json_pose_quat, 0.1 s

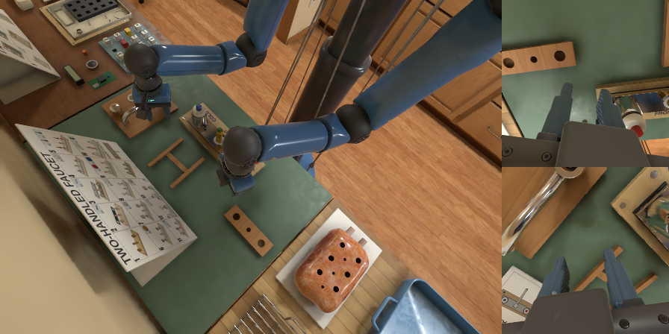R 402 -397 985, -1 0 -100, -62 79 0, 44. L 489 -71 1038, 0 0 -100, -55 -83 0, 32. Base. Camera 715 16 1702, -41 -10 -91, -51 85 13
{"right": {"position": [0.402, -0.397, 0.985], "rotation": [0.004, 0.326, -0.945, -0.001], "gripper": 0.044}, "left": {"position": [0.489, -0.071, 1.038], "rotation": [0.001, 0.957, -0.290, 0.001], "gripper": 0.032}, "base": [0.000, 0.000, 0.000]}

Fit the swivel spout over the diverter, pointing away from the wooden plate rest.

{"right": {"position": [0.386, -0.431, 0.987], "rotation": [0.010, 0.143, -0.990, 0.001]}, "left": {"position": [0.489, -0.072, 1.037]}}
